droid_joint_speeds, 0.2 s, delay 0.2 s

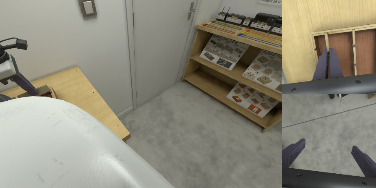R joints 125 82 -106 123 -76 103 -106, 335 -368 161, 0 0 -100, 53 85 0, 128. L joints 81 140 -82 113 93 -82 144, 108 638 96, 8 12 -99, -16 -98 -13, 5. Torso joints 352. Base. Head 41 46. Camera 131 53 462, 52 46 -72, 66 -75 0

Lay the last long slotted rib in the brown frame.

[0.00, -0.01, 0.00, 0.00, 0.00, 0.00, 0.01, 0.00, -0.02, -0.02, -0.06, -0.03, -0.05, 0.04, -0.02, 1.00, 0.000, 0.000, 0.000, 0.00, 0.00, 0.00]
